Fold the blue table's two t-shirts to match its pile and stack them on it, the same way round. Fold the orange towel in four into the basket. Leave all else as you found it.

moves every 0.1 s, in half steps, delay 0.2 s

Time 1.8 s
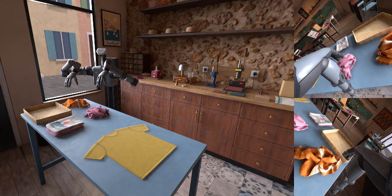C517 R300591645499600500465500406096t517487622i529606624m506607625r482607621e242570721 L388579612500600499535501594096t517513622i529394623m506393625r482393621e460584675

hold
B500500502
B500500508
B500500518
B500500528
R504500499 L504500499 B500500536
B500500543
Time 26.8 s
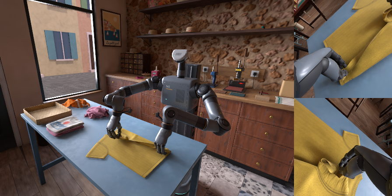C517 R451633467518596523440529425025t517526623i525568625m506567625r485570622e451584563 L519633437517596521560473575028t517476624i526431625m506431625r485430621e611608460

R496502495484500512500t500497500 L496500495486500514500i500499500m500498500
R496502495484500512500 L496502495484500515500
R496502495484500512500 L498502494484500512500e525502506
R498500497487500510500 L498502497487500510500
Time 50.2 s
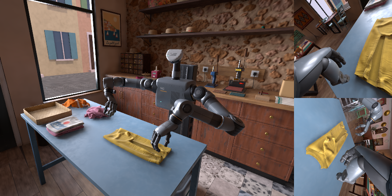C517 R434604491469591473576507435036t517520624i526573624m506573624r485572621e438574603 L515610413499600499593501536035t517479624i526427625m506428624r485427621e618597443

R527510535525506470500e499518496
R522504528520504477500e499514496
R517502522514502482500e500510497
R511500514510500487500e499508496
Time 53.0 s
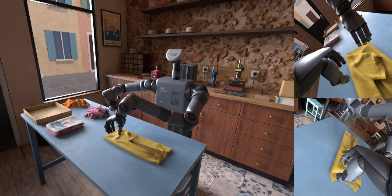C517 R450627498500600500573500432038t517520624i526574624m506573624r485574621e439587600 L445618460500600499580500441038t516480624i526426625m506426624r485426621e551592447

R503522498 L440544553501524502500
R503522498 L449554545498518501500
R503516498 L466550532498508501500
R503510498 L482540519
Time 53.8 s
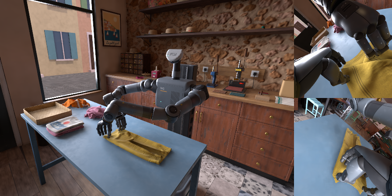C517 R450633498500600500573500432038t517520624i526574624m506573624r485574621e440590600 L431632472500600499570500428038t516480624i526426625m506426624r485426621e534590462

R502506499 L502506499
R502514499 L503514498
R502516499 L503518498
R502514496 L503516498
R502508499
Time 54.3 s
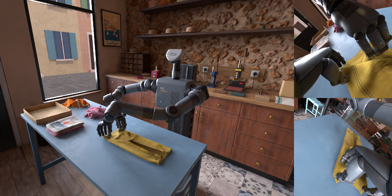C517 R451635498500600500573500432038t517520624i526574624m506573624r485574621e440591600 L432634472499600499570500429038t516480624i526426625m506426624r485426621e535591462

R500504500
R500502500502502499500 L502506499
Lt501501500
Rm500501501
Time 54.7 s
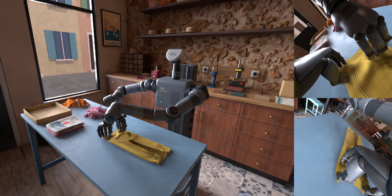C517 R451637497500600500573500431037t517520624i526573624m506573624r485574621e440592599 L432635472499600499570500429037t516480624i526426625m506426624r485426621e535591462

Rt500503500i500498501m500498501r500496500 Lt501498500i500503500m500503500r500502500
R502502499t500505500i500496500m500496500r501494500 L503506498t501496500i499506500m500505500r500504500
R503504498i500495500m500495500 L505506496r500504500
R503504495t500504500i499494500m500495500r501494500 L505506496t500496500i499506500m500505500r500504500
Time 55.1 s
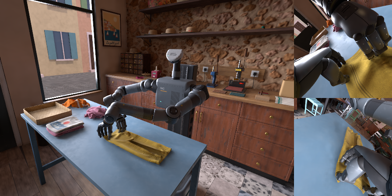C517 R451637497500600500572500431034t517522624i526572625m506572625r485571621e440592599 L432635472499600499570500429034t516479623i526429625m506428624r485428621e535591462

R503502495t500504500m500495500r501494500 L505506496t500496500i499506500m500505500r500504500
R503502498t500504500i500495500m500495500r501494500 L505506496i499506500m500505500r500504500
R503504498t500504500i499494500m500495500r501494499 L506506495t501496500i499507499m500505500r500504500
R503504498t500504500i499494500m500495500r501494499 L506506495t501496500i499507499m500505500r500504500
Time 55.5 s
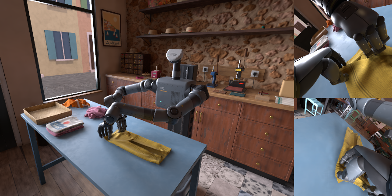C517 R452637496500600500572500431023t517527624i525566625m506566625r486564621e440592599 L433635471499600499570500429023t516474623i525435625m506434625r486433621e536592461

R503504498t500504500i499494500m500495500r501494500 L505506496i499506499m500505500r500504500
R502504496t500505500i499493500m500495500 L505506496t501497500i500505500m500505500r500504500
R502504496t500505500i499493499m500495500r500495500 L505506496t501497500i500505500m500505500r500504500
R503504498t500505500i499493499m500495500r501494500 L506506495t501496501i500505500m500506500r500504500
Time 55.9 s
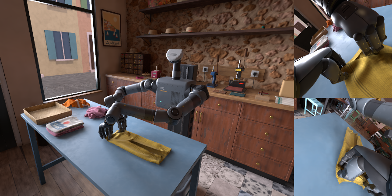C517 R453636495500600500572500431011t517532624i525559625m506559625r487557621e440592598 L434635470499600499570500429012t516470623i525442625m506440625r486438621e537592460

R505504496t500506500i499493499m500495500 L506506495i499507499m500506499r500504500
R505504496t500506500m500495500r500494500 L506506495t500495500i499508499m500506499r500504500
R505504496t501507500i499494500m500495500 L506506495t500494500i499508499m500506500r500504500
Rt501508500i499494499m500494500 Lt500493499i499508498m500506499r500504500
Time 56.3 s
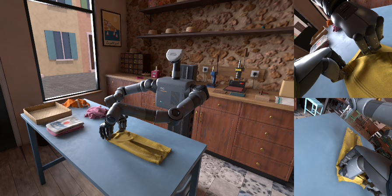C517 R454636495500600500572500431002t516535624i524554625m506554625r487551621e440593597 L435635470499600499570500428006t516467624i524445626m506445625r486442621e538593459

Rt501503499m500494499 Lt501493499m500507499r500504500
Rt503519494i499490497m500494497 L500508497t501492498i500506498m500504498r501506500
R500504500t505532487i499483493m500490495 L500506497t503479492i499512495m500508496r501506500
R502492499t507542480i498478489m500488493 L503494498t504467485i498520491m500511494
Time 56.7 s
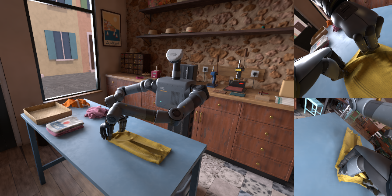C517 R454636495500600500572500431000t515536625i524551625m506551626r487548621e440593597 L435635469499600499570500429000t516465624i524449625m506448626r487449621e538593459

R503478498501500502500 L505480496501500502500t505464482i498522489m500512493
R509460495502500503500 L509460493502500503500
R514444492504500505500 L515444490504500505500
R519440488504500505500t507538480 L519440488504500505500e519484472
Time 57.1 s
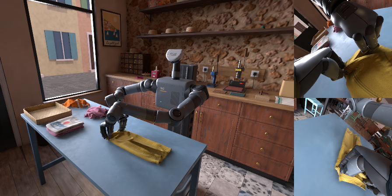C517 R455632494499600501572501431000t515539625i524551625m506552626r487548621e439591596 L436630468498600500570501429000t516462623i524450625m506449625r487452621e540593457

R522442485504500505500 L522444485505500503500
R528446483505500506500 L525446483507500505500
R531450481505500506500 L529450479506500508500
R535452477507500505500 L535452477506500508500
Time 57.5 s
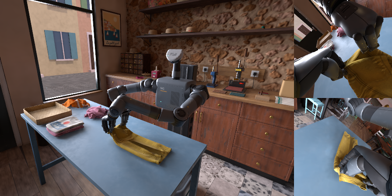C517 R460618490494600504572508431000t515539624i524551625m506552626r487548621e436588590 L441616465493600504570508429000t516462623i524449625m506449625r487452621e545591451

R537456476507500505500 L537458476505500506500
R532468480505500506500 L529468479505502503500
R522478485 L522478485504502502500
R509488493 L509488493501500502500
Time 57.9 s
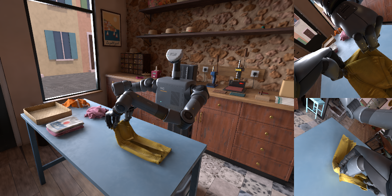C517 R467609486489599509572514432000t515539624i524552625m506552626r487548621e434585579 L449608460489599508569513429000t516462623i524449625m506449625r487452621e552591447

L502496499
L500500500
hold
hold
